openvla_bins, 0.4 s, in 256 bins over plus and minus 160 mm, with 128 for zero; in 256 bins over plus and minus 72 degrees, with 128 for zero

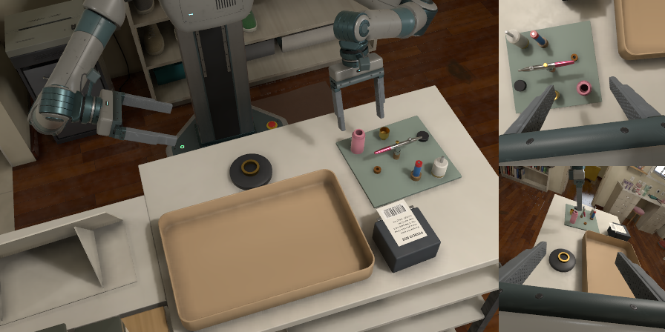R -194 -102 1397, 93 15 34, 18 62 -76, 128. L 296 -125 1536, 19 82 54, -94 31 -13, 100. Base. Camera 2189, -8 -60 -80

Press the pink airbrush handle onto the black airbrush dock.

128 128 128 128 128 128 255 128 129 130 128 128 128 199 128 128 128
